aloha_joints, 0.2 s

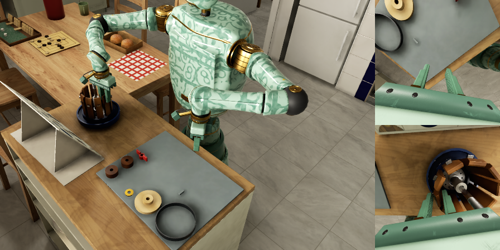R joints 87 46 -85 108 119 -110 83, 450 -205 133, 0 0 -100, 25 -97 0, 24. L joints 109 68 -105 124 -119 103 -31, 383 300 178, 1 -1 -100, -81 -59 0, 40. Torso joints 377. Base. Camera 1035 870 1033, -54 -52 -66, -71 70 4
[1.910, 1.192, -1.824, 2.168, -2.071, 1.795, -0.542, 0.36, 1.511, 0.803, -1.492, 1.890, 2.077, -1.911, 1.450, 0.22, 0.377, 0.000, 0.000, 0.000]

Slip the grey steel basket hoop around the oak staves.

[1.910, 1.192, -1.824, 2.168, -2.071, 1.796, -0.542, 0.36, 1.515, 0.802, -1.492, 1.890, 2.082, -1.914, 1.452, 0.22, 0.377, 0.000, 0.000, 0.000]
